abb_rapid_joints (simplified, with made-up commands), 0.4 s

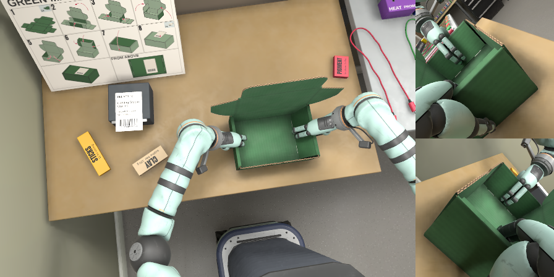R joints 44 29 -30 73 102 -90 -33, 513 -123 850, 0 0 -100, 7 100 0, 47, tips 13 18 105, 18 78 105, 4 78 105. L joints 46 31 -38 71 104 -82 -36, 515 116 841, 0 -1 -100, -8 100 -1, 6, tips 13 -44 103, 17 -62 105, 4 -64 104. Torso joints 292. Base. Camera 354 203 1810, 20 -3 -98, -15 -99 0
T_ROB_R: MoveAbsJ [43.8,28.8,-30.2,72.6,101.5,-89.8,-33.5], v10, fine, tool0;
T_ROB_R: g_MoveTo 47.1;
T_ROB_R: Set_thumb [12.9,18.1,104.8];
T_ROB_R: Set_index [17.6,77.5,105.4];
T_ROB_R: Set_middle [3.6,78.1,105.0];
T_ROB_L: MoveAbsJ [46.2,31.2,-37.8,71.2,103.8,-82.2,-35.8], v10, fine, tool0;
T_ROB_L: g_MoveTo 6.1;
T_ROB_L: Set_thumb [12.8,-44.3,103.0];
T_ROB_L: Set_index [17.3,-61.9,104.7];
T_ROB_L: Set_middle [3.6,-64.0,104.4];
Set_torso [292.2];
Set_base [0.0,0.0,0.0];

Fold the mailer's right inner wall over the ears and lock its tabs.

T_ROB_R: MoveAbsJ [43.8,28.9,-30.1,72.3,101.6,-89.9,-33.8], v10, fine, tool0;
T_ROB_R: g_MoveTo 41.7;
T_ROB_R: Set_thumb [13.0,24.6,104.8];
T_ROB_R: Set_index [17.2,78.0,105.3];
T_ROB_R: Set_middle [3.6,78.4,104.5];
T_ROB_L: MoveAbsJ [46.3,30.9,-38.0,70.5,103.5,-82.2,-36.1], v10, fine, tool0;
T_ROB_L: g_MoveTo 0.0;
T_ROB_L: Set_thumb [14.4,-51.1,100.2];
T_ROB_L: Set_index [17.9,-56.9,104.1];
T_ROB_L: Set_middle [3.6,-62.0,103.4];
Set_base [0.0,0.1,0.0];
